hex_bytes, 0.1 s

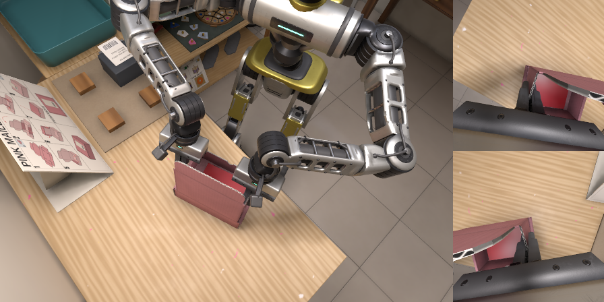R -69 758 315, -11 97 -23, -91 0 41, 2. L 108 759 227, -12 97 -23, -88 0 48, 2. Base. Camera 920, 6 90 43, 100 -7 0

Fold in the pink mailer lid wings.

7C87FC81A7F988D859F8A7BA8078178098A87B3F8B800800800
